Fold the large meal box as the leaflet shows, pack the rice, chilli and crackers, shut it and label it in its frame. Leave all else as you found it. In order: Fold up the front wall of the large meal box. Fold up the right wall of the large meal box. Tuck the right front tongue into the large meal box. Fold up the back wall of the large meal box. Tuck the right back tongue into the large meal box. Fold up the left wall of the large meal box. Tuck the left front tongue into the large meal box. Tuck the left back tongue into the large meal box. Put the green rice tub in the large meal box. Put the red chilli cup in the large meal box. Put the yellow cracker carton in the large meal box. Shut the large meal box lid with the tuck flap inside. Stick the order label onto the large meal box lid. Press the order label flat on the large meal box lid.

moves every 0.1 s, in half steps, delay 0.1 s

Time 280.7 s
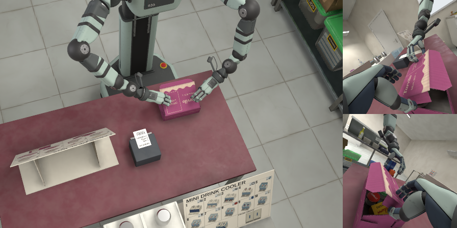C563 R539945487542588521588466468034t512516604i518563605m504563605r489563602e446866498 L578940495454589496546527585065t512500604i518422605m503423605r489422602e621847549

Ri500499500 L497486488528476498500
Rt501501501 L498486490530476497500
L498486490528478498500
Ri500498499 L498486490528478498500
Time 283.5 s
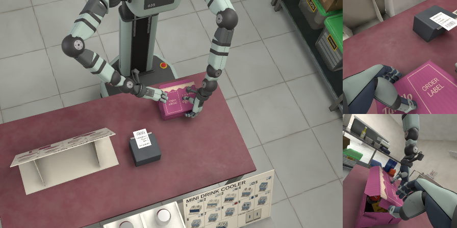C563 R534938489538590520590468471028t513520604i517561605m504560605r489560602e441861500 L566950482444576534474445579065t512500604i518422605m503423605r489422602e596847535

R478452563484490518500t499500500i501500500m500499500r500496500 L502500504t500499500
R496470568483488521500t501514496i500491498m500496498
R514490568483488521500t499500500i500499500m500498500r500499500
R534514568485488520500t500501500i500498500m500497500r500499500
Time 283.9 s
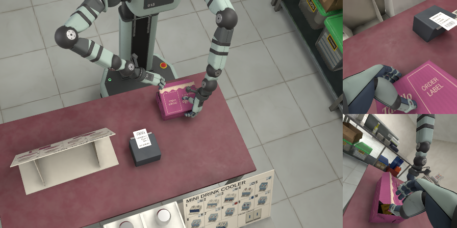C563 R530930502525596511596478481018t513527603i518558604m504556605r489555602e436851503 L566950482444576534474445580064t513499604i518422605m503423605r489422602e596847535

R548530570484490518500i500499501
R555538572484490518500t500499501
R558542573482488519500i500496500e626518468 Lt500498501
R558542573482488519500t501507498i500497499m500497499
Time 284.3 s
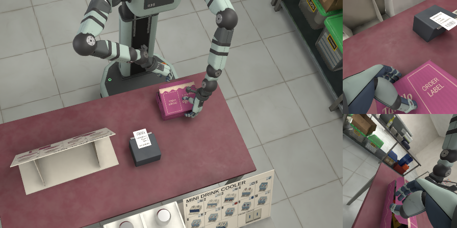C563 R540937516510600500599490491019t513524604i518557605m504555605r489555602e454850495 L566950482444576534474445579065t513500604i518422605m503423605r489422602e596847535

R553540568486490517500t502520493i499490497m500494498 Lt499498501
R533524542492494510500t500499500i500499500m500501500
Ri500501501m500502501
hold
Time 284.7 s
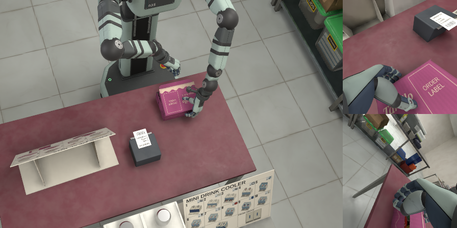C563 R549944527500600492600500498005t514533602i517551604m504552604r489555602e480854493 L567950482444576534474445580064t513499605i518422605m503423605r489422602e596847535

Lt498499499
Lt499499499
hold
hold
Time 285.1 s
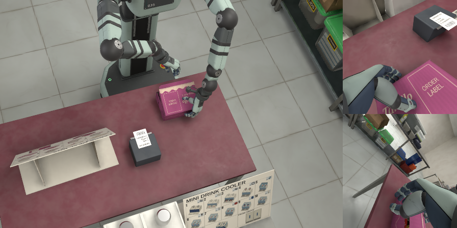C563 R548944526500600492600500498017t513524604i518554605m504554605r489555602e480854493 L566950482444576534474445580063t512498604i518422605m503423605r489422602e596847535

L501500502
hold
hold
R507506486498500501500 L499500507
R512512473 L496500511497500499500t500500501
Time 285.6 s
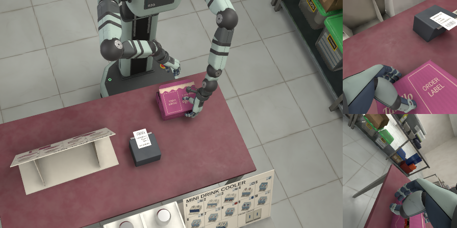C563 R548944526500600492600500498017t513524604i518554605m504554605r489555602e480854493 L567950482444576534474445580064t512499604i518422605m503423605r489422602e596848535

R513512470
R511510471 L498498505
R507508477
R507506481 Lt500500499
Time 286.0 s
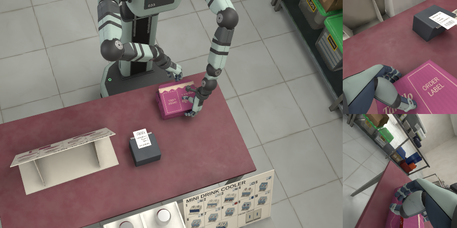C563 R551947519499600492600500498017t513524604i518554605m504554605r489554602e480855493 L566950483444576533474446580064t513499605i518422605m503423605r489422602e596847535

R507502481
R507496481
R507492481r500501501
R506490484e497496499
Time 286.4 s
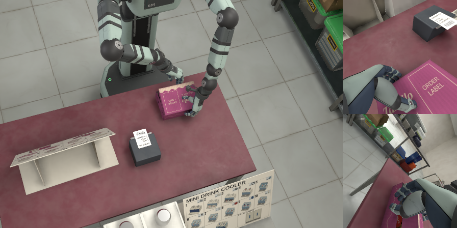C563 R552948516499600492600500498017t513524604i518554605m504554605r490554602e480854493 L566950483444576533474446580064t513499604i518422605m503423605r489422602e596847535

R504492489r500502501e495502498
hold
Rr499503500
Lt498501500
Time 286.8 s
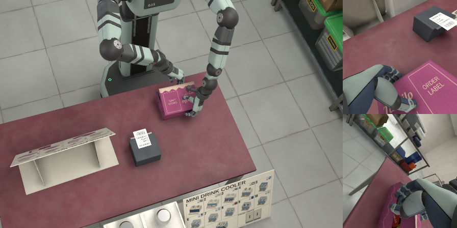C563 R553947514499600492600500498017t513524604i518554605m504554605r491553602e479854493 L567950482444576533474446580063t514498604i518422605m503423605r489422602e597846535

Rr498504500
R499502498 L496506506492500497500
R498508501498504501500 L495506509487500495500t497501501
R499510503r498504501 L494508511487500495500
R499510503 L494510511485500496500
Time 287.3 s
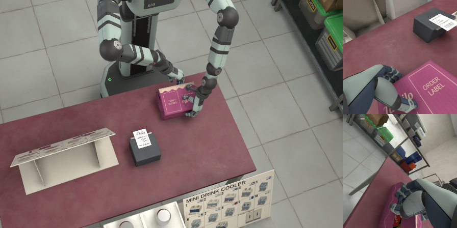C563 R552948514499600491600501497017t513524604i518554605m504554605r490555602e480855493 L567950482446579529473451583064t514499605i518422605m503423605r489422602e597845536

R499508503 L494510511484500494500
R498504505 L494510511484500494500t496501499
R496494511499502498500 L496510511484500494500
R495484518r498502500 L497510508484500494500
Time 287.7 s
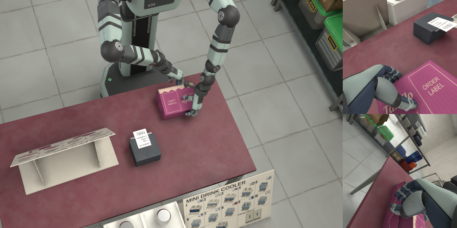C563 R552950516499600491600501497017t513524604i518554605m504554605r490556602e480857493 L566951483448583521472460587064t513499605i518422605m503423605r489422602e597844536

R494478520r499500500 L498506505484500494500
R494478520r501498500 L498502505485500496500
R494478516 L500502504485500496500
R496476515 L500502504487500495500
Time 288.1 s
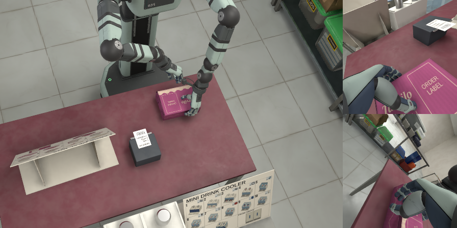C563 R551945519499600491600500496017t513524604i518554605m504554605r488556603e480853493 L566953483452587511470472591065t511500604i518422605m503423605r489422602e598844536

R494468520 L499502503492500497500t499499500
R491462528 L499500503
R494472520 Lt500499500
Lt500498500
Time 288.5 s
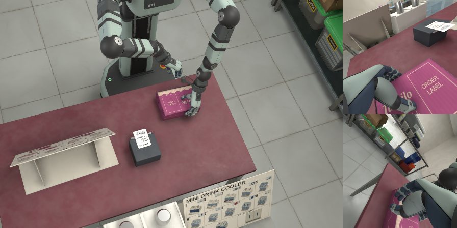C563 R550939523499600491600500496017t513524604i518554605m504554605r489556603e480848493 L566953484453588507470476592065t511500604i518422605m503423605r489422602e598844536

Lt501499500
R499500503
Lt501499501
hold
Lt501498501
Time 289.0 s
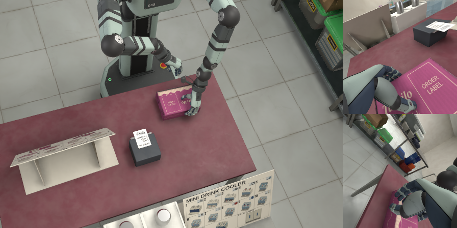C563 R550938524499600491600500496017t513524604i518554605m504554605r489556603e481847494 L566953484453588507470476592065t512500604i518422605m503423605r489422602e598844536

R499498503 L498500501
hold
R499498503
Lt501498500
hold
R489496485 L499488498
R471492456e437498496 L501470493503500501500
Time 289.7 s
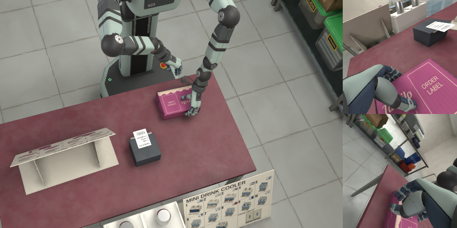C563 R549938524499600491600500497017t513524604i518554605m504554605r489556603e481847494 L566953484453588507470476592064t513499605i518422605m503423605r489422602e597844536

R455486435 L511458491t500500499
R450486429 L529458491503500501500t500501500
R450484430 L552462494
R452482434 L577466495
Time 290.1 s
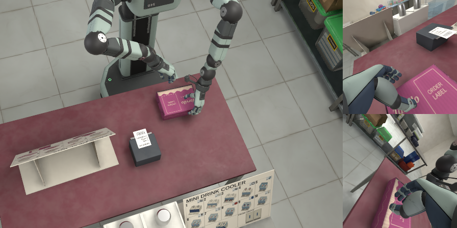C563 R540935510499600491600500496017t513524604i518554605m504554605r489556603e465845494 L570945481452588509470474592063t513498605i518422605m503423605r489422602e599839538

R450480435 L592470499
R447476438 L594470499
R459480453 L572478500
R479490479 L534488502
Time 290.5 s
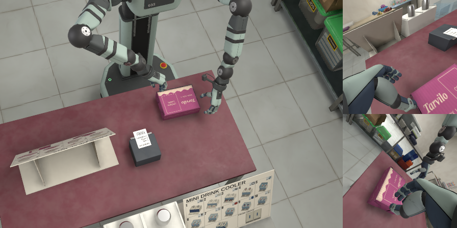C563 R529931496500600491600500496017t513524604i518554605m504554605r489556603e449841498 L590939480452588509470474592064t513499605i518422605m503423605r489422602e608835543

hold
hold
L501500502
hold
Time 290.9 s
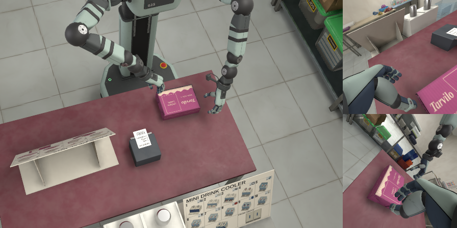C563 R527930494499600491600500496017t513524604i518554605m504554605r489556603e447840499 L592938480452587509470474592064t513499605i518422605m503423605r489422602e610834544

hold
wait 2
B501500496
B502500483
L501498502 B504500466
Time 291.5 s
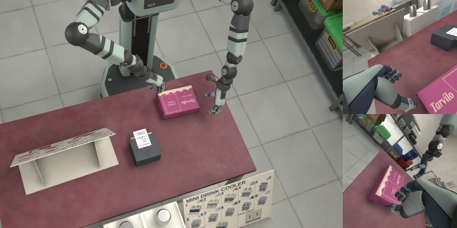C563 R527930494499600491600500495017t513524604i518554605m504554605r489556603e447840499 L591938479452587509471474592064t513499605i518422605m503423605r489422602e610834544

B507500451
B509500440
B509500435
B508500435
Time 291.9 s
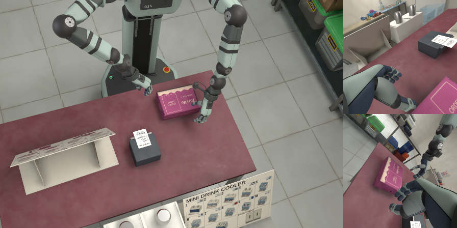C563 R508931490498600492597500478017t513524604i518554605m504554605r489556603e430840510 L569938464455587518488474596064t513499605i518422605m503423605r489422602e599835524

B508500440
B507500450
B505500465
B502500483
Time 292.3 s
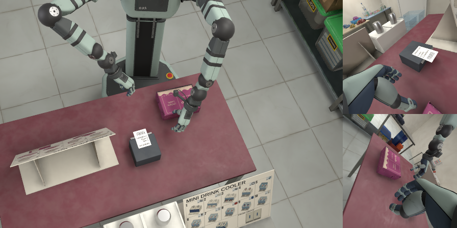C563 R493930490497600492593500464017t513524604i518554605m504554605r489556603e419840520 L549938456458588524502474597064t513499605i518422605m503423605r489422602e589834512

L503500503
hold
R502498504
hold
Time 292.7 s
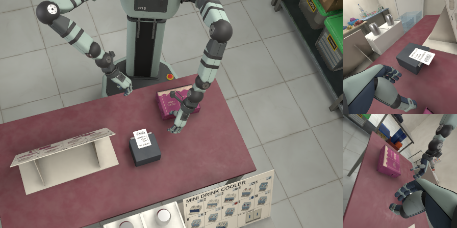C563 R492930490496600492593500462017t513524604i518554605m504554605r489556603e417840522 L547938455458588525503474597064t513499605i518422605m503423605r489422602e586834509

hold
hold
hold
hold
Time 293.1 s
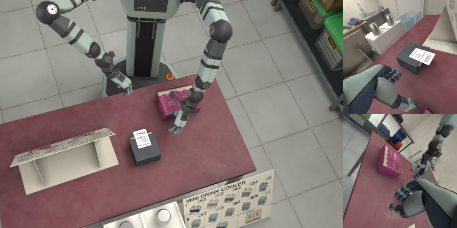C563 R491930490496600492593500462017t513524604i518554605m504554605r489556603e417840522 L547938455458587525503474597064t513499605i518422605m503423605r489422602e586835509

hold
Lt500502500i499497501m500507499r500502500
Lt500506500i498494500m501526489r500516496
Lt500509499i496491499m501536474r501537481
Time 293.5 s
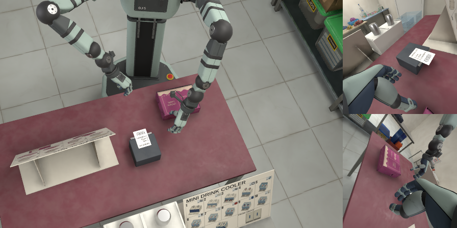C563 R492930490496600492593500462017t513524604i518554605m504554605r489556603e417840522 L547938455458587525503474597064t513500605i517420606m503426605r489423602e586834509

Lt500509498i496492498m502532463r502541461
Lt500506498m501517470r502528459
Lt500504499m500506485r502510474
Lm501502494
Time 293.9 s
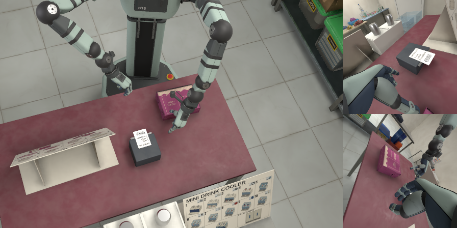C563 R491930490496600492593500462017t513524604i518554605m504554605r489556603e417840522 L547938455458587525503474597059t513509603i513412604m505462568r491466563e586834509

Lm500501495r500500496
hold
hold
L496500502508488507500t500497501i500508502
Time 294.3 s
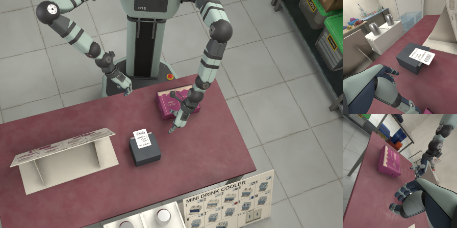C563 R491930490496600492593500462017t513524604i518554605m504554605r489556603e417840522 L547938455458587525503474597061t513511603i513411604m505464562r492466556e586834509

L494502501517476512500t500494501i500511501r500500499
L492502502520470515500t500491501i500513501
L492500502520470515500t500489501i500512500
L492500502520472515500t500489500i500511500
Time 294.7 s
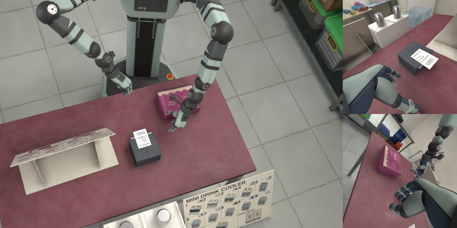C563 R491930490496600492593500462017t513524604i518554605m504554605r489556603e417840522 L545938455446580526489463592047t513504604i513424605m505464562r491466555e588836509

L490502502518472516500t500489500i500511500
L490502502519470518500t500489500i500511500
L493502503520470515500t500489500i500510500
L493502503520472515500t500490500i500505500
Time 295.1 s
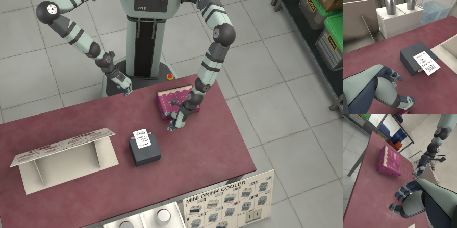C563 R491930490496600492593500462017t513524604i518554605m504554605r489556603e417840522 L543939455432569524476447581028t513491605i513437605m505464562r491466555e590840509

L490500502518472516500t500491500i500504500
L491502504520472515500t500499499i500505499
L489502505520472515500t501487497i502518495m500499499r500500498
L490502502520470515500t500499500i500501500m500499501r501500500
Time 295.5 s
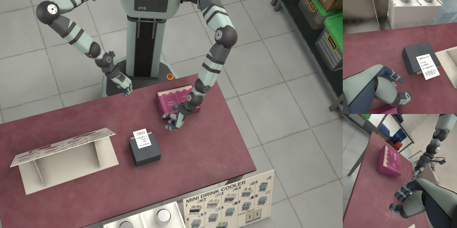C563 R492930490496600492593500462017t513524604i518554605m504554605r489556603e417840522 L540939455420557518467433566017t513483604i513443605m505464562r491466555e593843509

L491502504520470515500t500498500i499500500m500500501r500500501
L491502504518472516500t501488497i501507498m500500499r500500499
L489502505518472516500t500500501i499495501m501500500r500500501
L489502505520472515500
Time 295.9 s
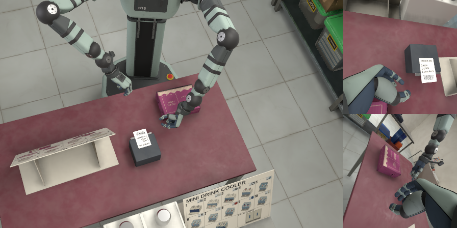C563 R491930490496600492593500462017t513524604i518554605m504554605r489556603e417840522 L538940455411545506463420547004t513474603i514451603m505463562r492466555e596846509

L489500505520472515500t499507502m500500501r500500501
L489500505520470515500
L488500503518470516500
L489502505518470516500
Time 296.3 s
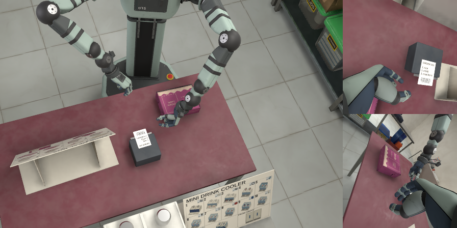C563 R491930490496600492593500462017t513524604i518554605m504554605r489556603e417840522 L535940455407535492464410526013t513479605i513442605m505463562r492466556e598849510

L489502505520472515500
L489502505521472517500
L489502505520472515500
L489500505520470515500
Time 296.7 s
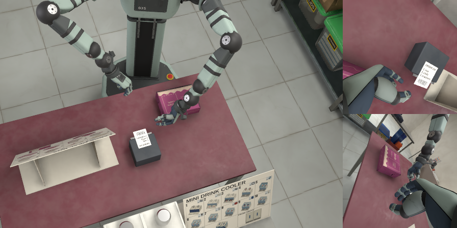C563 R491930490496600492593500462017t513524604i518554605m504554605r489556603e417840522 L533940455406526476472404505014t513479605i513442605m505463562r492466556e601853511

L486500504518470516500
L486500504518472516500
L487500506520472515500
L487500506520472515500
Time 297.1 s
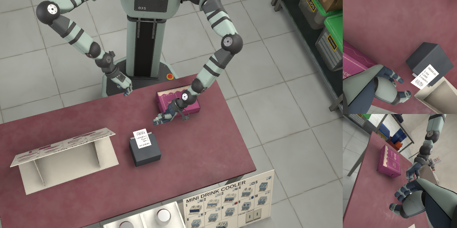C563 R492930490496600492593500462017t513524604i518554605m504554605r489556603e417840522 L530940455412520457486402483014t513479605i513442605m505463562r492466556e603858512

L487500506518472516500
L486500504518472516500
L486500504520472515500
L486500504521470517500
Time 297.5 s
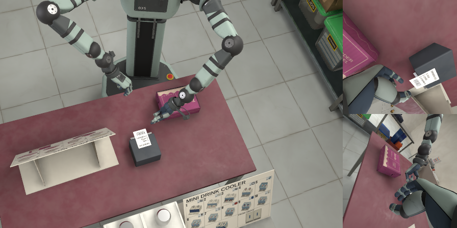C563 R492930490496600492593500462017t513524604i518554605m504554605r489556603e417840522 L527941455419518443501405469014t513479605i513442605m505463562r492466556e604861513

L489500505518472516500
L493498503510484508500
hold
hold
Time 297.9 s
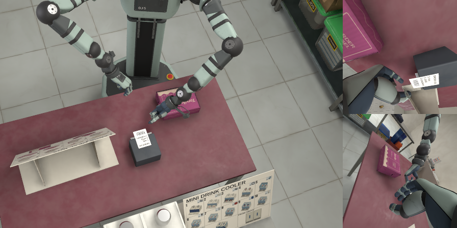C563 R492930490496600492593500462017t513524604i518554605m504554605r489556603e417840522 L526941455428518433514409460014t513479605i513442605m505463562r492466556e605864513

L501498502500500500500
L500502500
L496520495
L490538487t500498500i500502500
L485538483t500496499i500503499
